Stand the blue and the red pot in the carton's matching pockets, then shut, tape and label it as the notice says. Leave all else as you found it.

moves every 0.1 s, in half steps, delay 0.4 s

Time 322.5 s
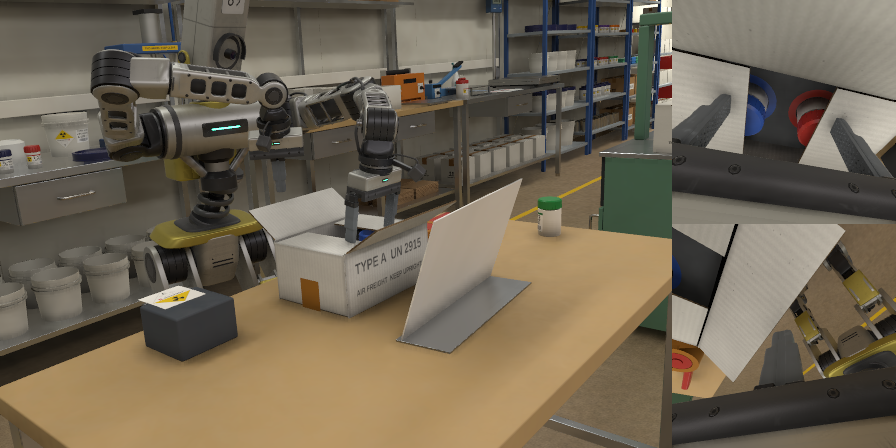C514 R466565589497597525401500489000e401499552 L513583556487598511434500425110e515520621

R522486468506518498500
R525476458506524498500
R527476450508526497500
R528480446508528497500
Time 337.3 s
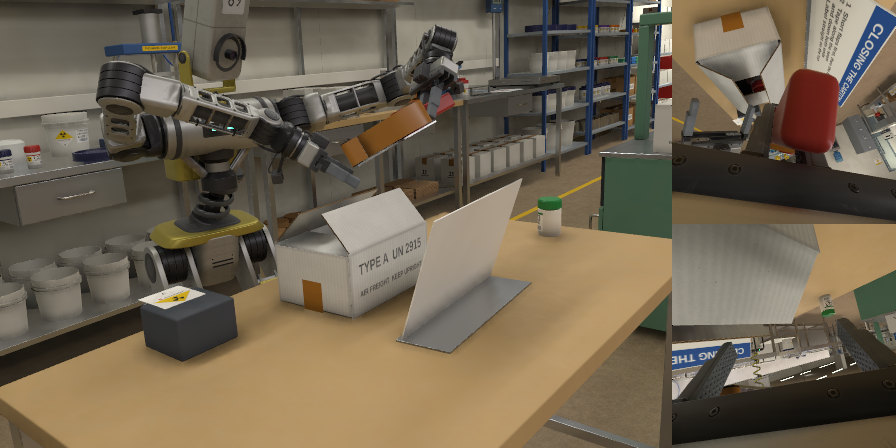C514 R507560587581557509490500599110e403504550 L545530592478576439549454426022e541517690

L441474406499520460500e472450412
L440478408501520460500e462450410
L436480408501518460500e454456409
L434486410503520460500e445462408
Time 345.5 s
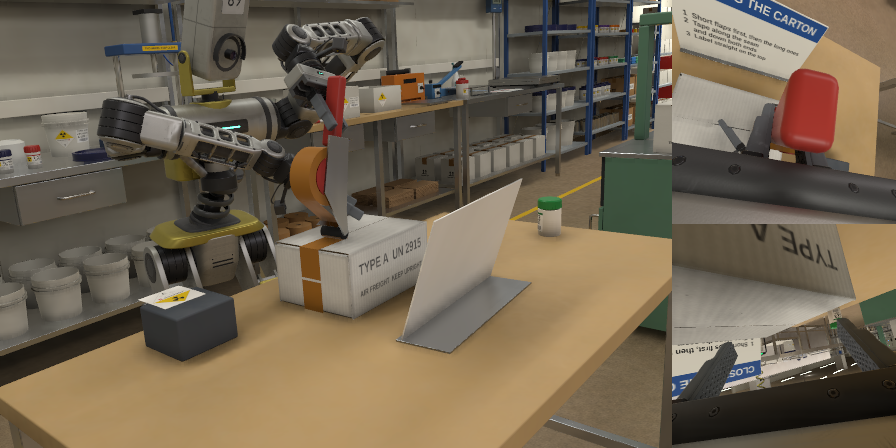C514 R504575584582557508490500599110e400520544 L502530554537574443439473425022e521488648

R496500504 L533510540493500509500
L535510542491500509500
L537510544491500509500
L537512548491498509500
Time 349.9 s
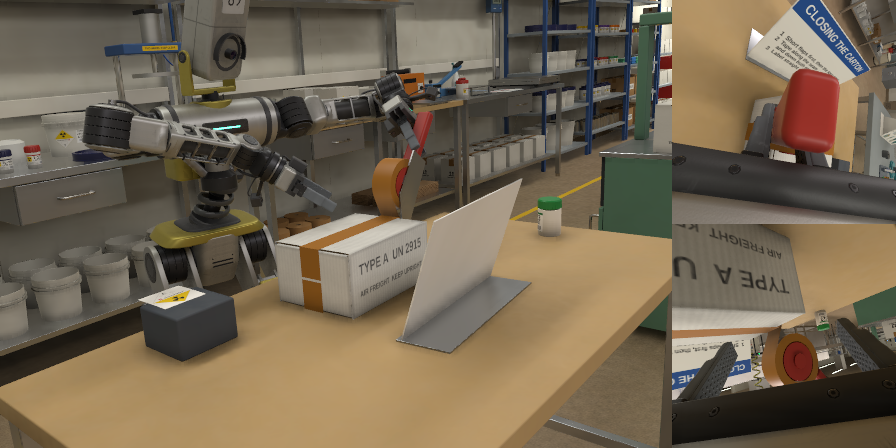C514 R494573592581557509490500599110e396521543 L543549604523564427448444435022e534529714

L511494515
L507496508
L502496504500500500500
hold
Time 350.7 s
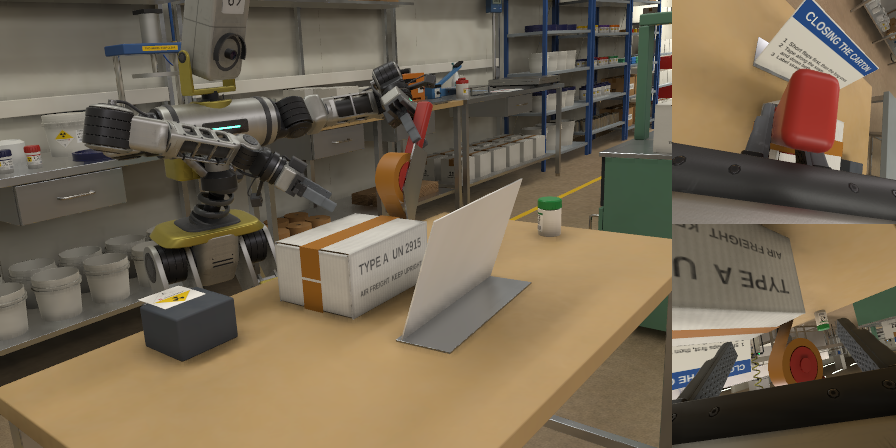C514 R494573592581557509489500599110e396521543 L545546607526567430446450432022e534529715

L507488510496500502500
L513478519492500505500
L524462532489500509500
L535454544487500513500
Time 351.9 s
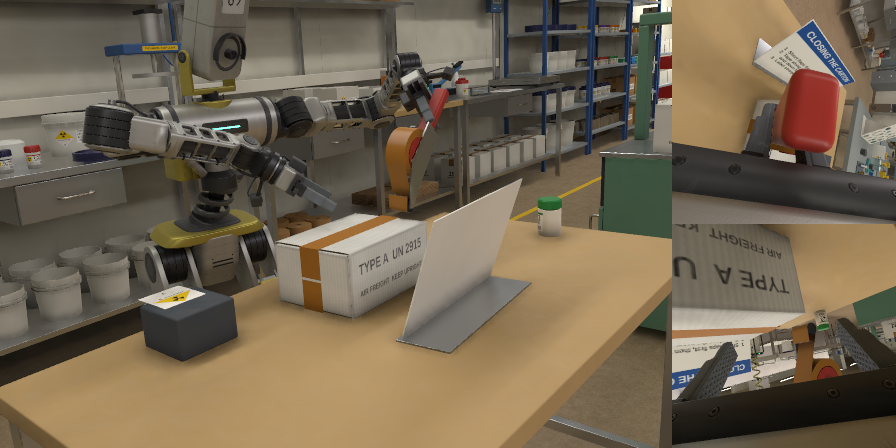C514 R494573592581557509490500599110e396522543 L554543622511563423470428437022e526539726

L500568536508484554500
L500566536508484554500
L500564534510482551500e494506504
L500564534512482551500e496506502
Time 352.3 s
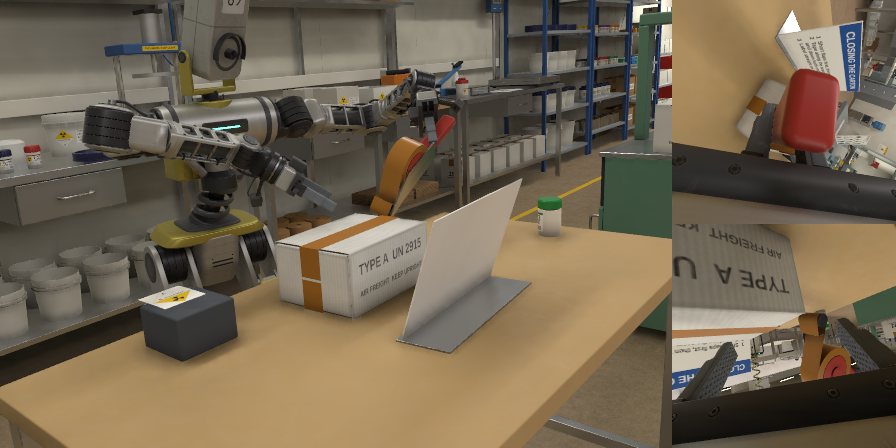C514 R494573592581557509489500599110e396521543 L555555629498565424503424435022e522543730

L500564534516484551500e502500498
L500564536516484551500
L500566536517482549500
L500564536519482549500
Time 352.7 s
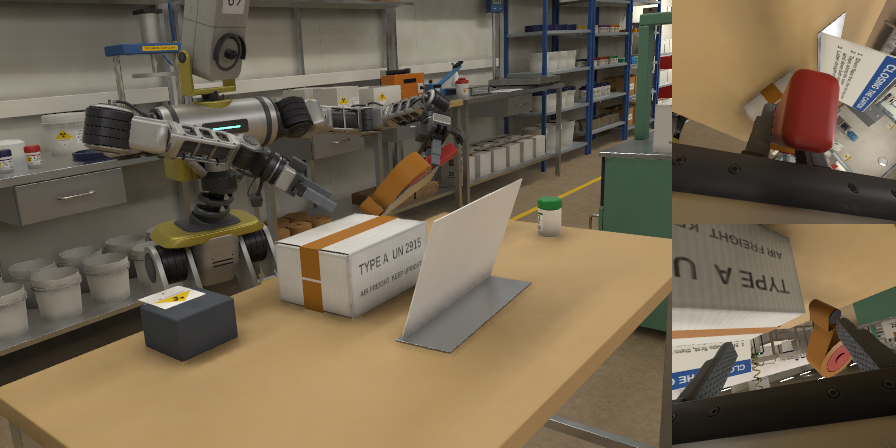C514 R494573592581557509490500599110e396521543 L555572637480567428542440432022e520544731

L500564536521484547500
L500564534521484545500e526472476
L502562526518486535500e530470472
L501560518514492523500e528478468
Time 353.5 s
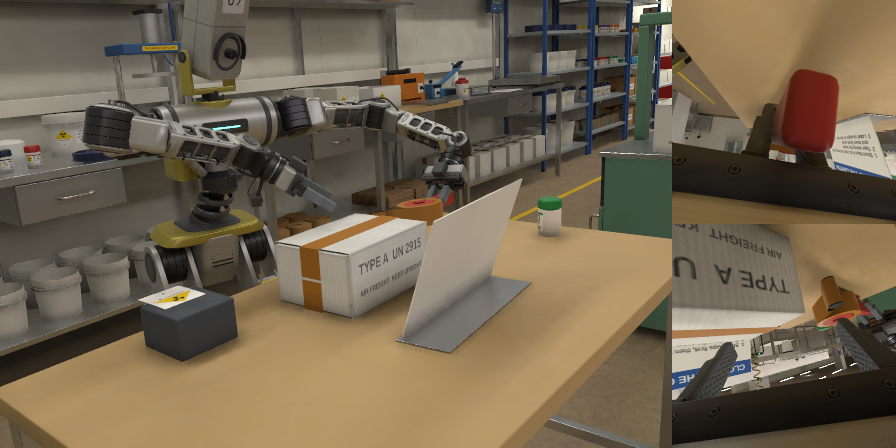C514 R494573592581557509490500599110e396522543 L556598650454565439578496438022e528536724

L498514500
L498506500
hold
L500500500500500500534
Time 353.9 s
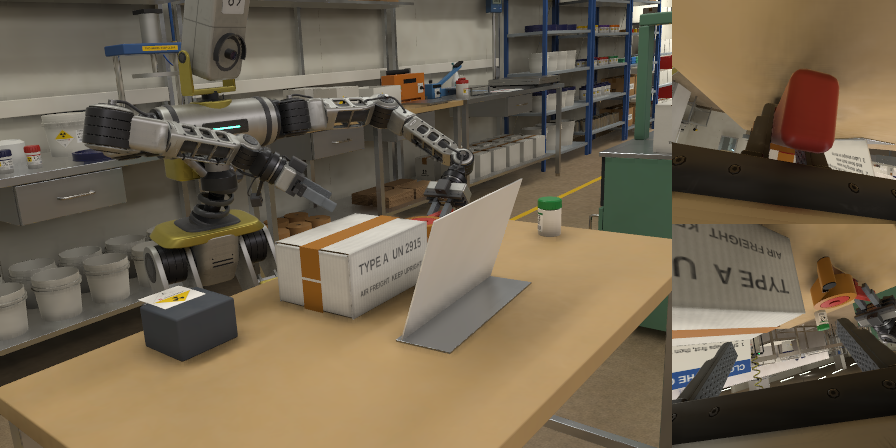C514 R494573592581557509490500599110e396521543 L556609651453564440579500439022e531535720

hold
hold
hold
hold
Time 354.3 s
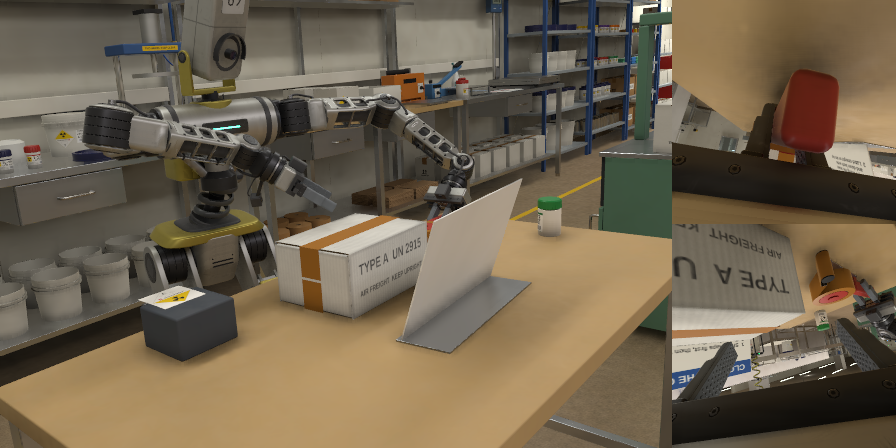C514 R494573592581557509489500599110e396521543 L556610651453564440579500439039e532535719

hold
R487500487496498502463 L500492502
R470502472490496507500 L504482506
R446504450483492511500e444448500 L509466511
R429506431477490516500e426428507 L513454515
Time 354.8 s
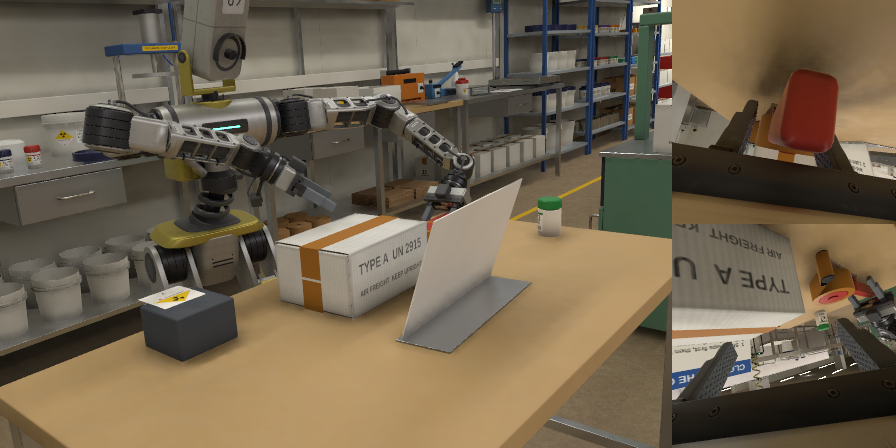C514 R494573592581557509489500599110e396522543 L556610651453564440579500439056e532535719

R418506417475490520500e419418518 L513448517
R412506414473490522500e418426526 L511450517
R412504412474488524500e413456522 L509462513
R412506412474486524500e407496512 L507474508
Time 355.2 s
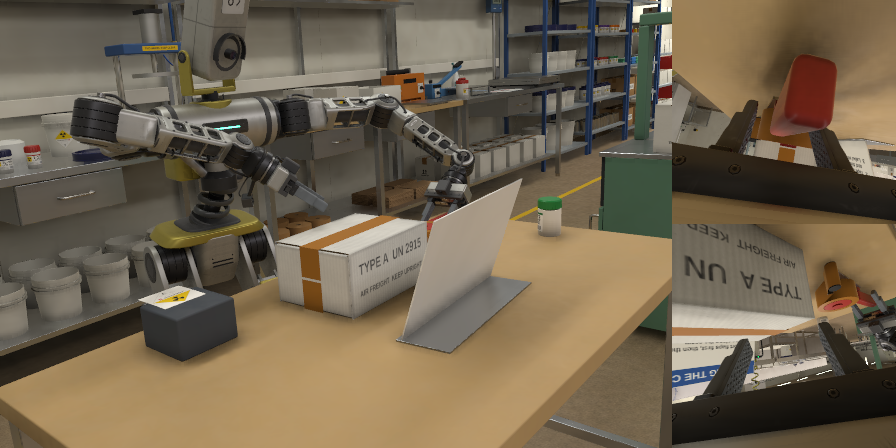C514 R486574585578563506485508599073e385512543 L557605653453564440579500439056e529535722

R412506412476486526500e402532505 L504486502
R410508414476486526500e404556505
R408508414478484528500e416552510
R408508412478484528500e431536517
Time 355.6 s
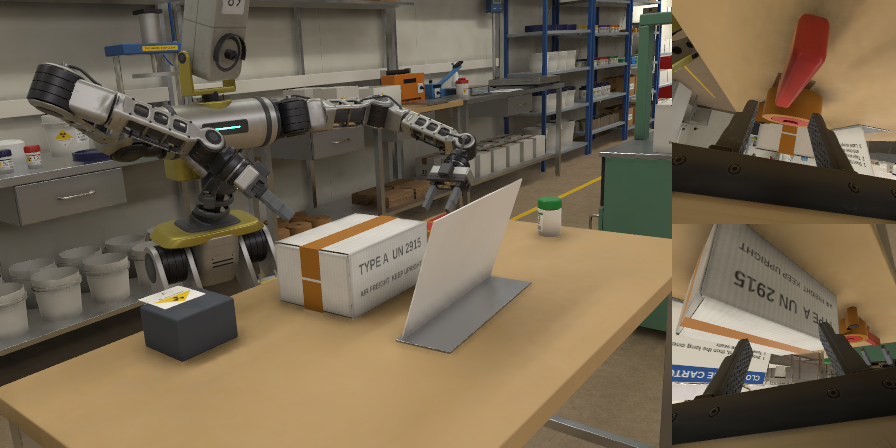C514 R465575564566576498473525593073e366503547 L559595656453564439579500439056e527536725

R410506412478482528500e441534518
R410506412480482527500
R410504412482482527500
R410504412482482527500
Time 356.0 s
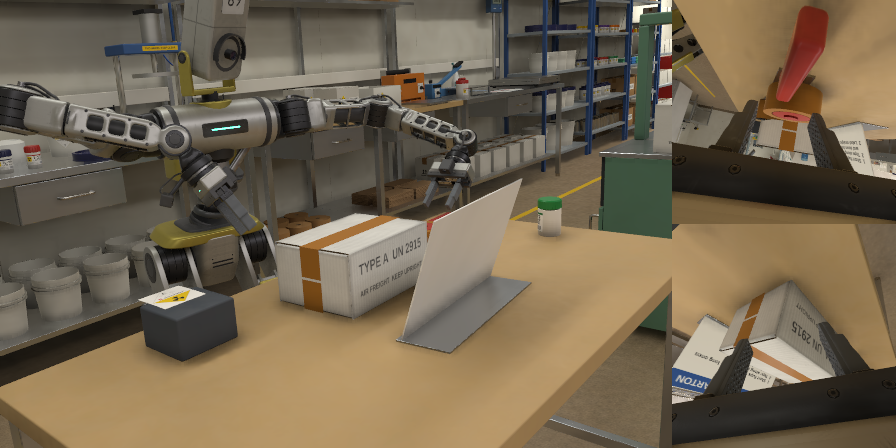C514 R449576548553584492460533586073e348513549 L559594656453564440579500439056e527536725

R412504414482482527500
R418504421484484525500
R438502438489486521500
R459500459493490515500
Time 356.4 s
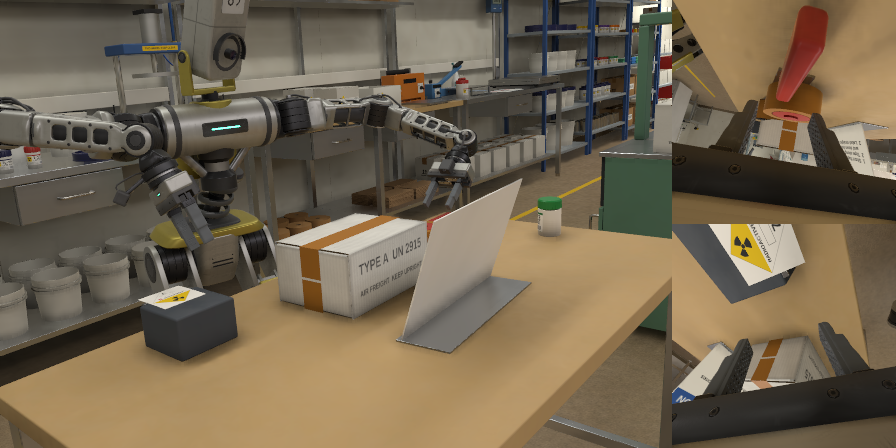C514 R427577527536592485441535573073e338519553 L559594656453564440579500439056e527536725

R481500479
hold
hold
hold
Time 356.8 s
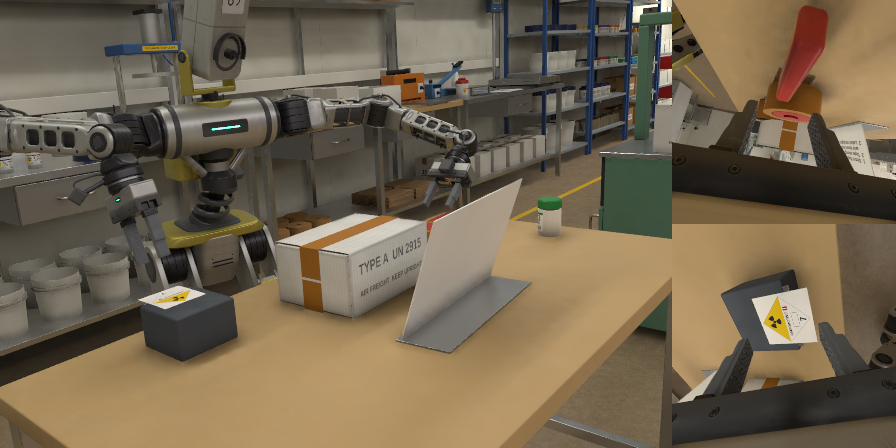C514 R414578515525595481430531564073e335521555 L559594656453564440579500439056e527536725

hold
R502510500
R502524498
R504542496
R508556493
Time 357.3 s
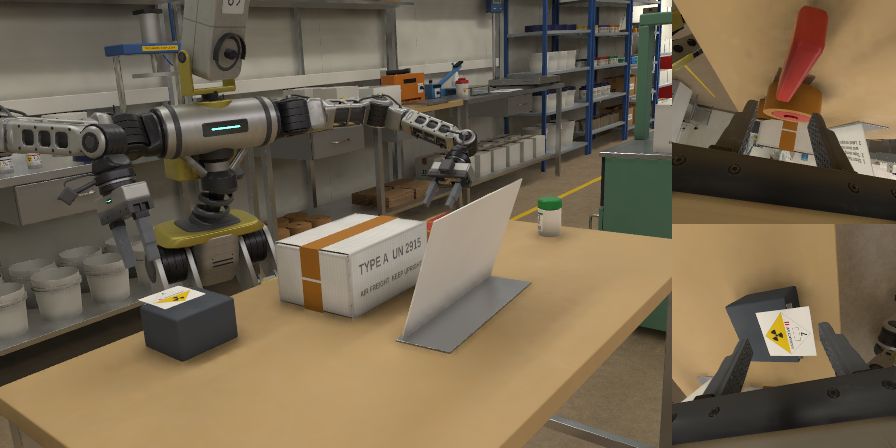C514 R413578513523595480429531563073e335521555 L559594656453564440579500439056e527536725

R510558493
R510552493
R508538493
R508526493
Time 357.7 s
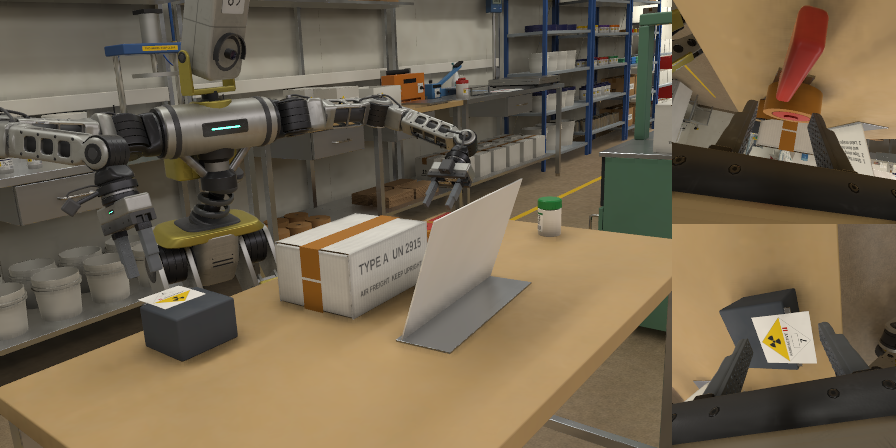C514 R414586512523595480429531563073e336522553 L559594656453564440579500439056e527536725

R509510491e510506493
R511498491e510508493
R511486491
R510482493
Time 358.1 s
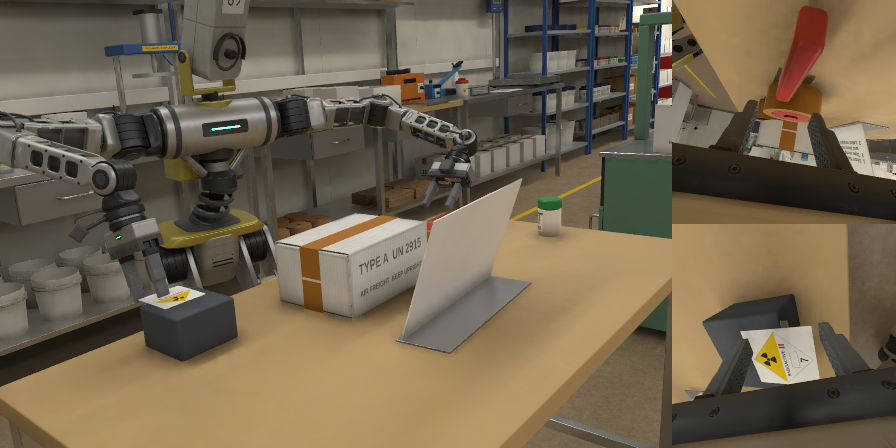C514 R416595511523595480428531563073e340524551 L559594656453564440579500439056e527536725

R509480491
R509486491
hold
hold
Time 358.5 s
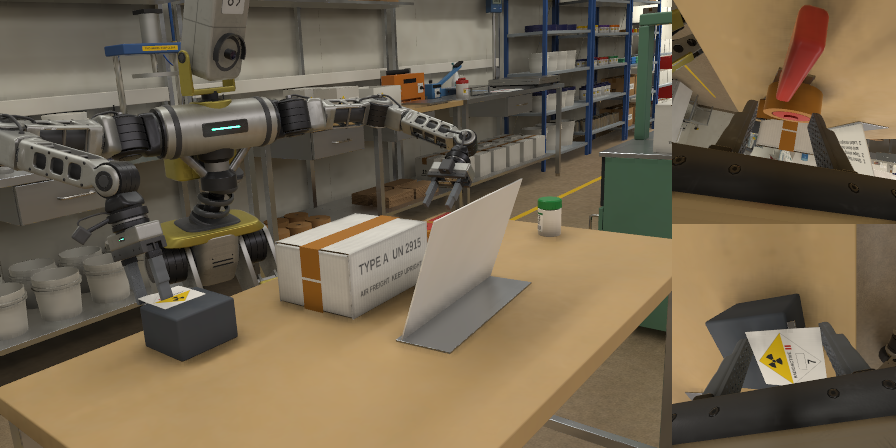C514 R417593510523595480428530563073e341524550 L559594656453564440579500438056e527536725

R500500500500500500460
R500500500500500500460
R504500498498500498460
R504506498500500500489
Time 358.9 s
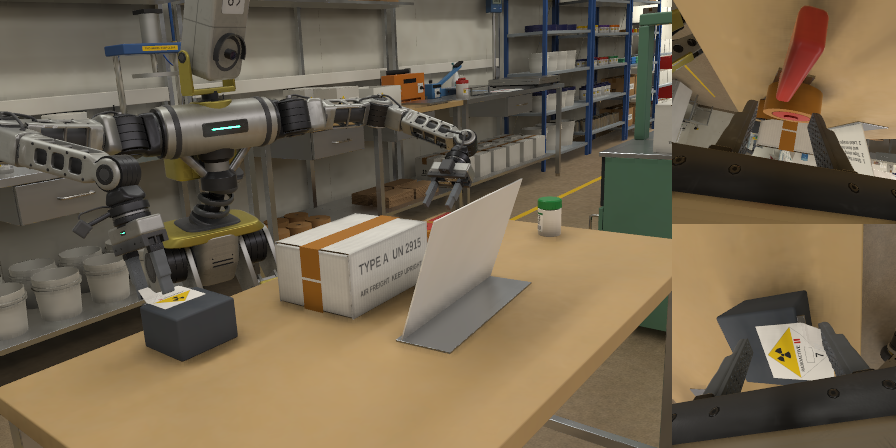C514 R418591509523595480428531563073e342524550 L559594656453564440579500439056e527536725

R500502500500500500500
hold
R498500500
R491502509
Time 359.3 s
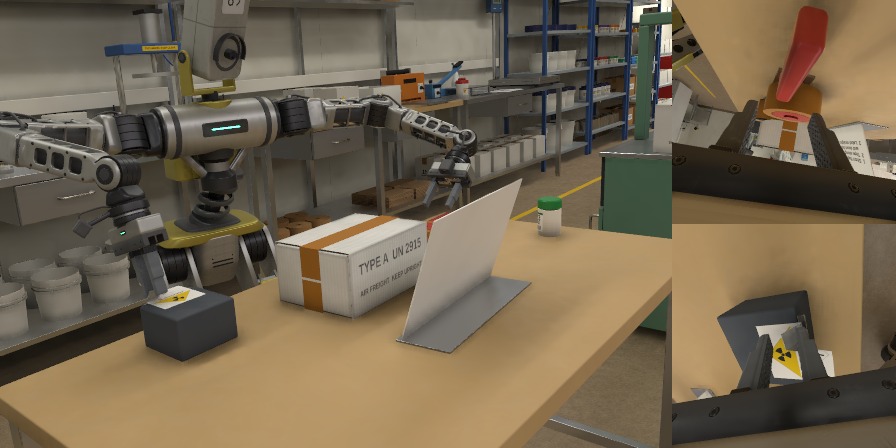C514 R419591509523595480428530563024e342524550 L559594656453564440579500439056e527536725

R483506515
R481508515
R485506513
R493504509
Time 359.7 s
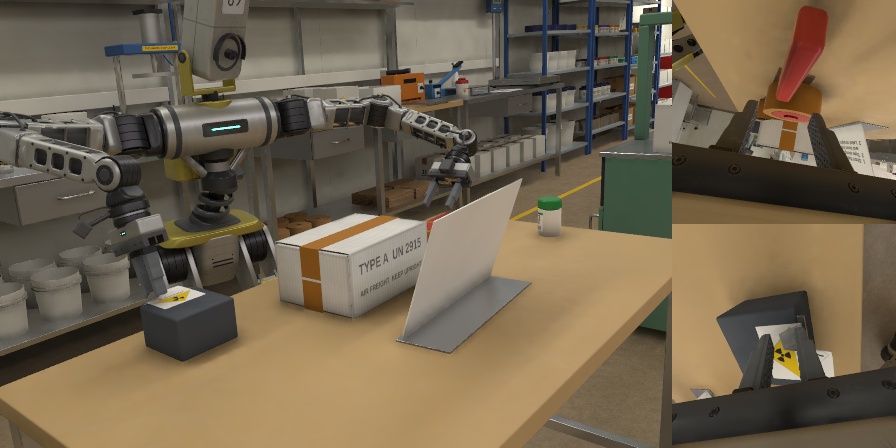C514 R417592510523595480428531563024e341524550 L559594656453564440579500439056e527536725

hold
hold
R500500498500500500476
hold
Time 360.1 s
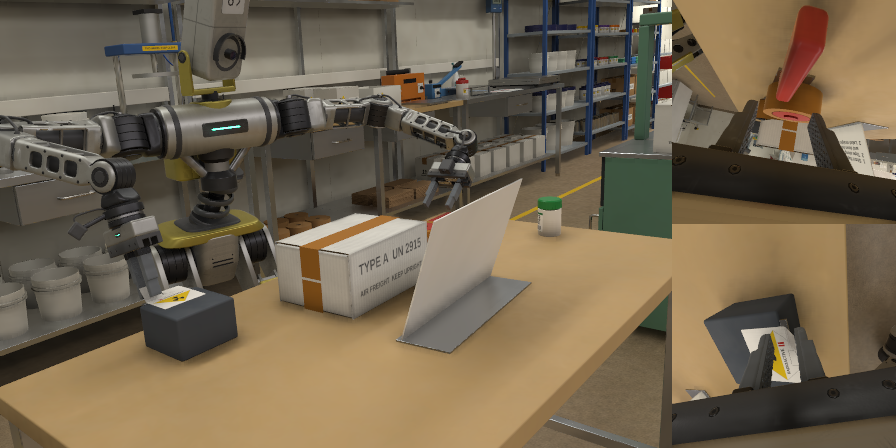C514 R415593512523595480429531563024e338525552 L559594656453564440579500439056e527536725

R500500500
hold
hold
hold
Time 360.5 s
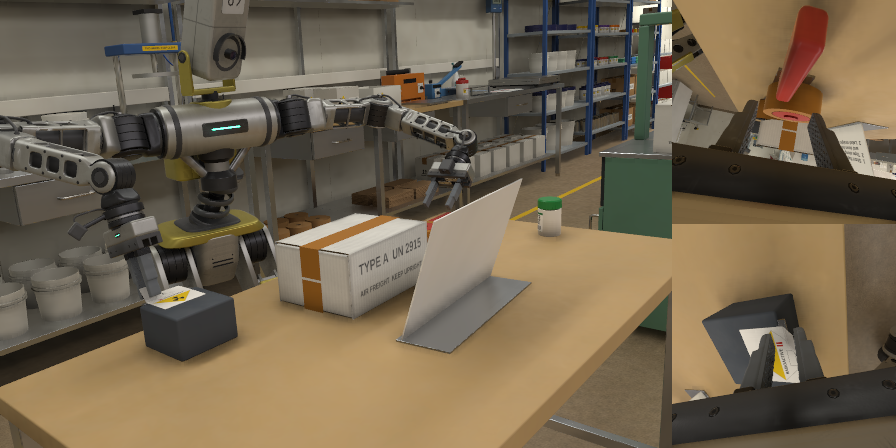C514 R415593512523595480428531563000e338525552 L559594656453564440579500439056e527536725

hold
R500500500496500502500
R500498500494500504500
R502496500489500511500
R502494500485500513500
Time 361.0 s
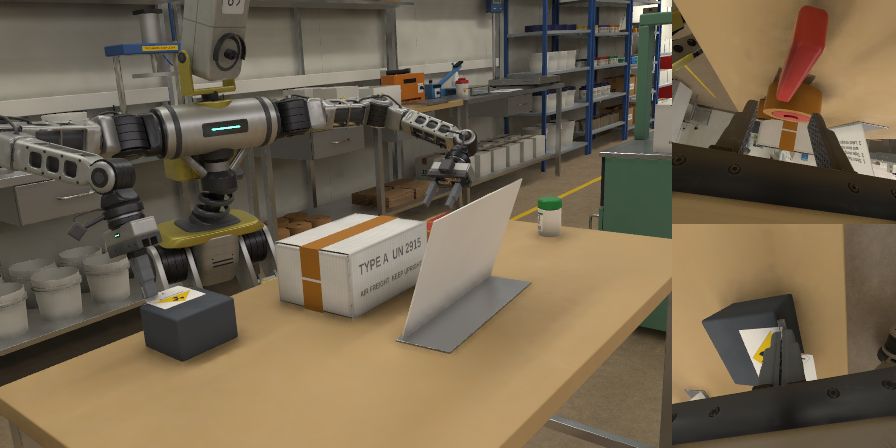C514 R415593512523595480428531563000e338525552 L559594656453564440579500439056e527536725

R502492502481500515500
R504490502481500515500
R504484504483500515500
R506476506485500513500
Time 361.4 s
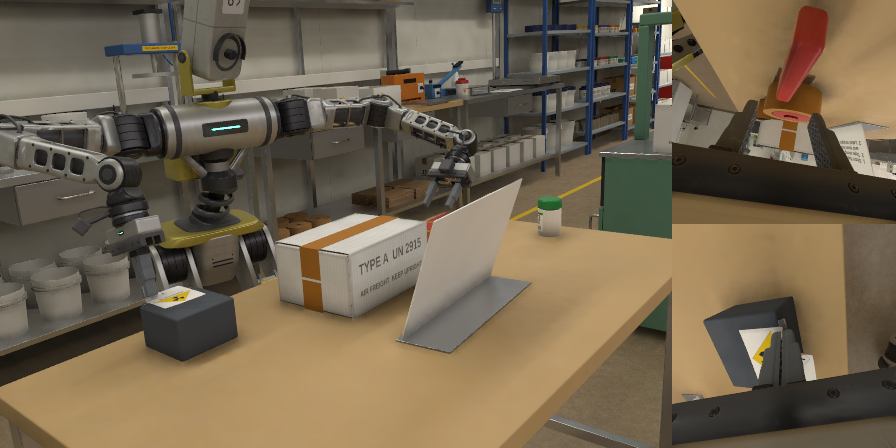C514 R415592512515594471426531560000e339524551 L559594656453564440579500439056e527536725

R506464506490500507500 L500500502
R507452508
R506444504504500494500
R504446504510500493500e485482511
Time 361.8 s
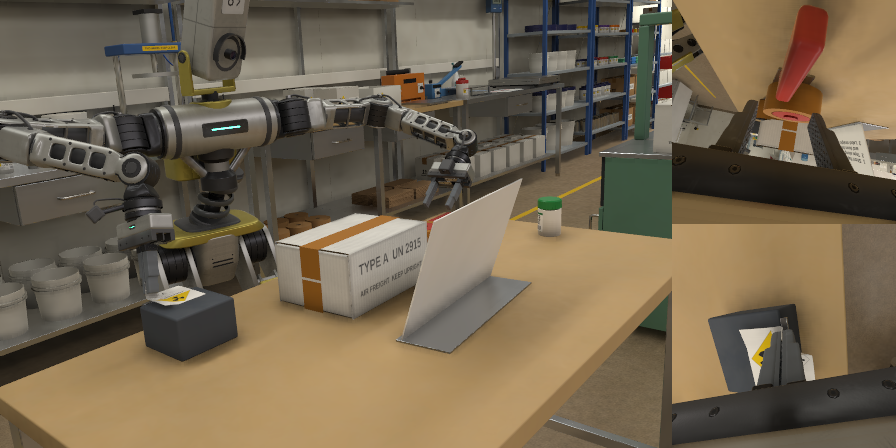C514 R416590513505591460422529556000e344522549 L559594656453564440579500439056e527536725

R517438509509500489500
R533436518505498490500
R556442526503498490500
R574446533501498490500
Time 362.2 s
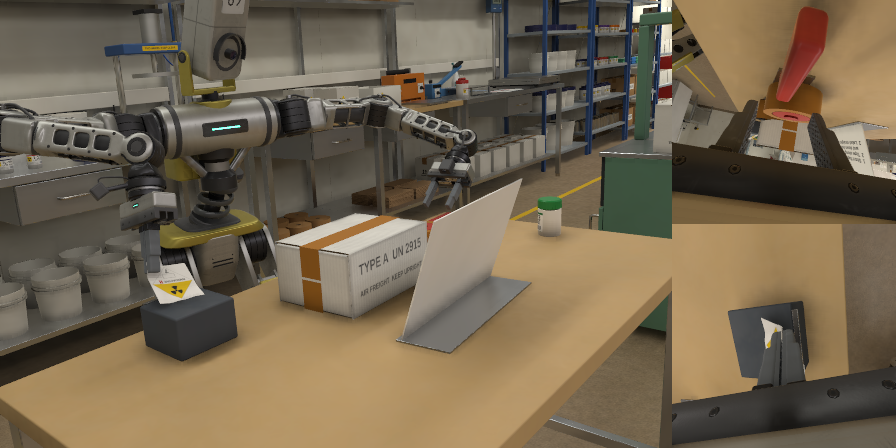C514 R416579513508592462423530557000e343519550 L559594656453564440579500439056e527536725

R585452538499498488500
R587456540499498488500e559462488
R589464544499498488500
R593470544499498488500
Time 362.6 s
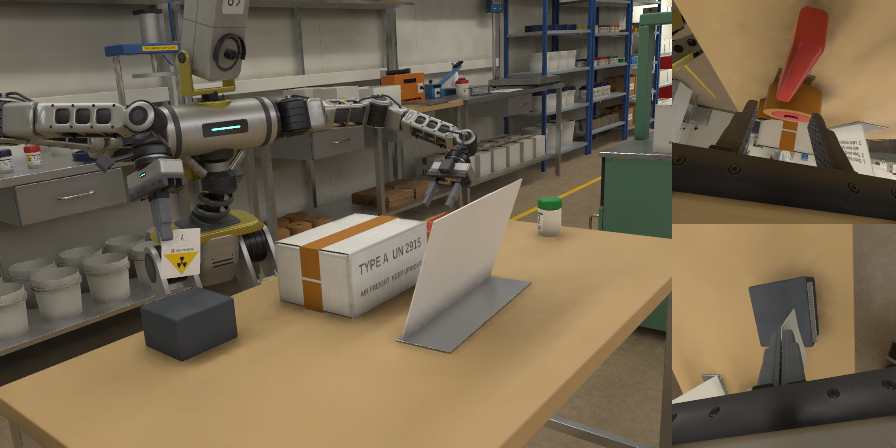C514 R427566519515592464425534557000e348514549 L559594656453564440579500439056e527536725

R595476544499498488500
R595482544499498488500
R595488546499498488500e580478500
R597494545499498488500e582480504
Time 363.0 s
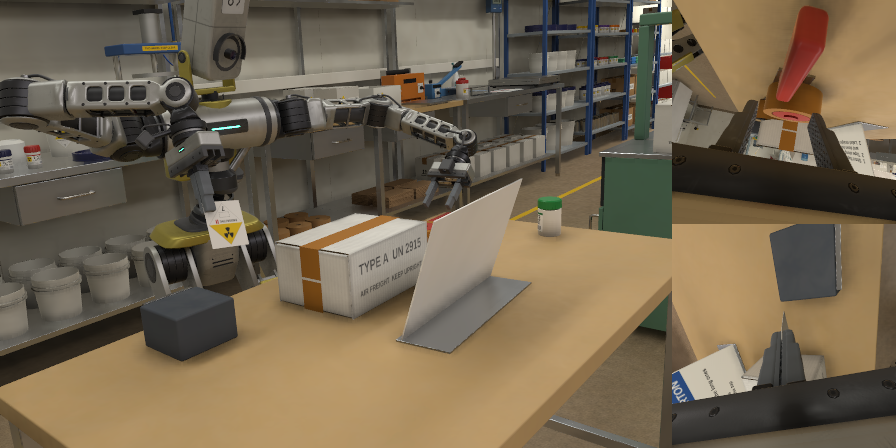C514 R446558528523590464428541556000e361507547 L559594656453564440579500439056e527536725

R595498546497498488500
R595506546497498488500
R595512546499498488500
R595516544499498488500
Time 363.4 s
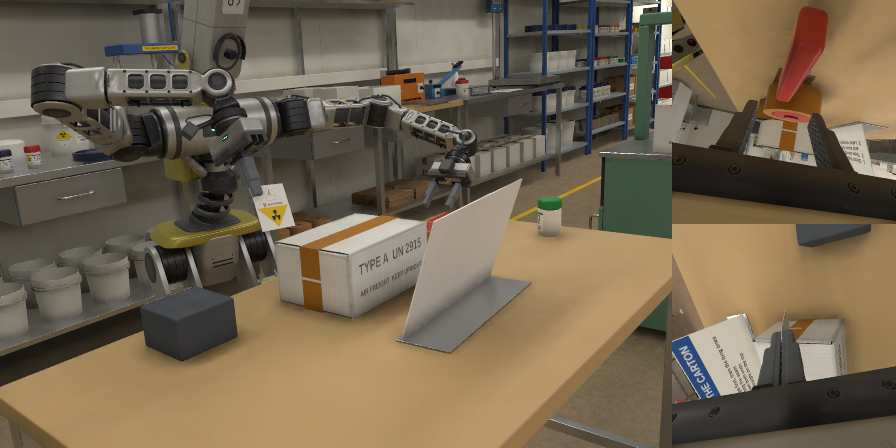C514 R469556539532587464431548554000e379502546 L559594656453564440579500439056e527536725

R591520542499498490500
R583522540499498490500
R562518530499498492500e553508518
R539512519500498494500
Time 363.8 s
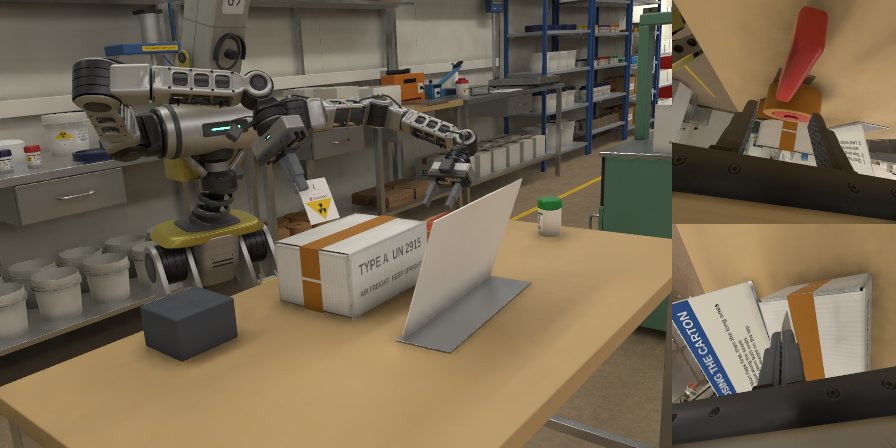C514 R487558547539585463434553553000e397503549 L559594656453564440579500439056e527536725

R519506509
hold
R500500500500500498500
hold
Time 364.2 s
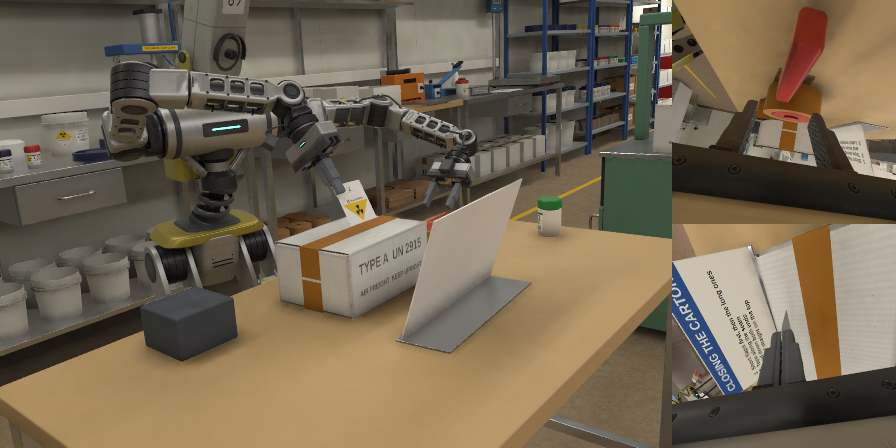C514 R501561554543582463436557552000e409505552 L559594656453564440579500439056e527536725

hold
hold
hold
R500500498
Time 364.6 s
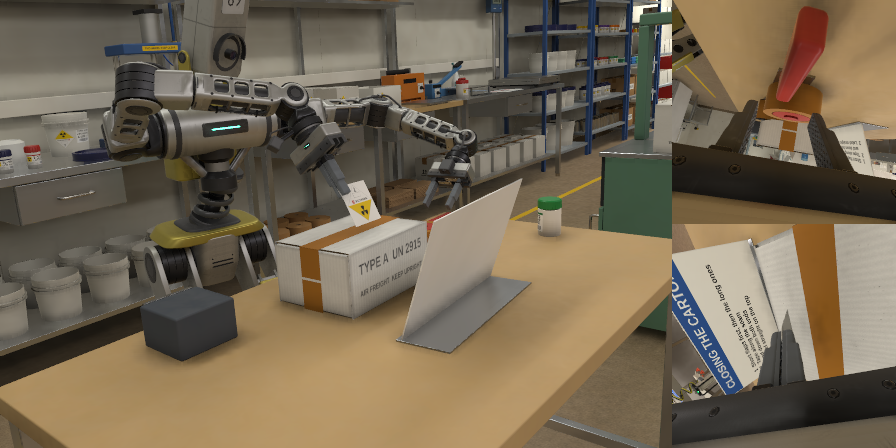C514 R502562554544582463437557552000e409505553 L559594656453564440579500439056e527536725

hold
R500500498
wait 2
R498506500
R498516500
R496530502502498502500
R494538504504498506500
R489538509509498511500
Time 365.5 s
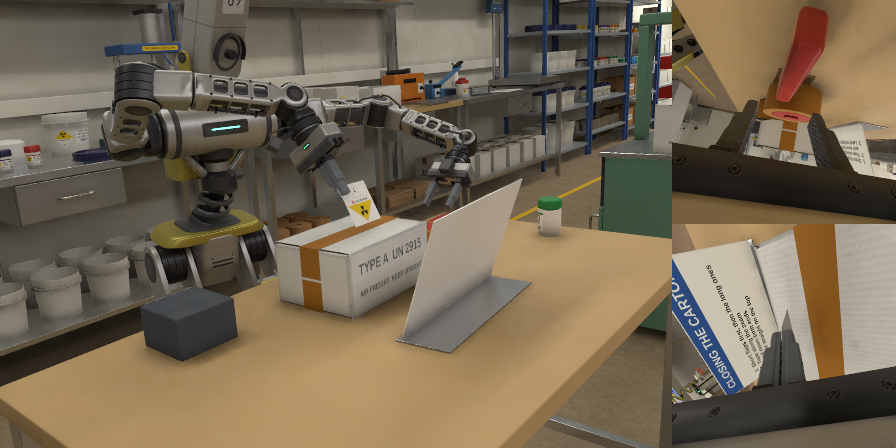C514 R502562554544582463437558552000e409505552 L559594656453564440579500439056e527536725

R487534513513500517500
R487534511520500523500
R487530511522500527500
R489524509524500528500
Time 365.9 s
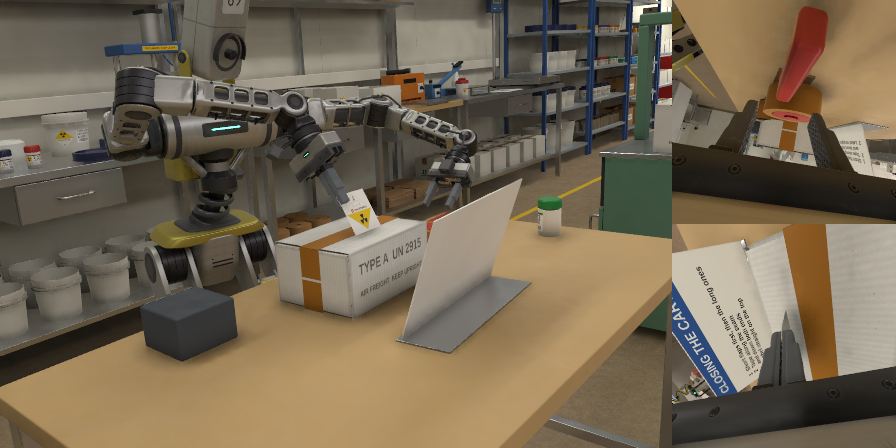C514 R500569555541585467434553553000e410508552 L559594656453564440579500439056e527536725

R492522507524500528500
R496522504522500529500
R496520504522500527500
R498518504520500523500
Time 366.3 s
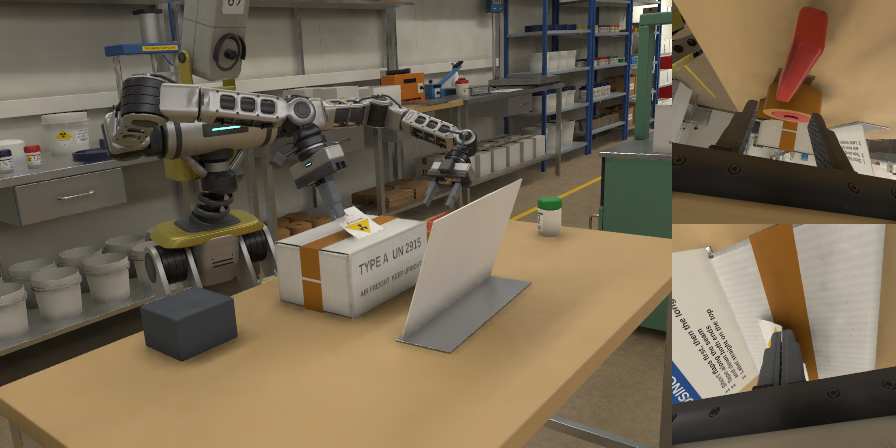C514 R497575557527594478427535559000e414513552 L559594656453564440579500439056e527536725

R498516500513500517500
R498512500507500512500
R498512500504500506500
R498512500
